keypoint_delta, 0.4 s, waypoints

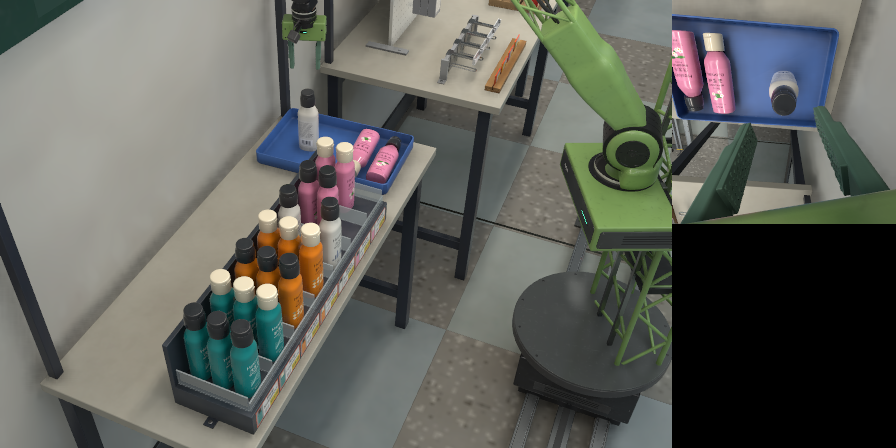R -83 1089 1850, -1 100 0, -100 -1 6, 58. Base. Camera 1374, 0 67 74, 100 0 0

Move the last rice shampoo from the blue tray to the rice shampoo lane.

R505534514500500500500500501 B500500500
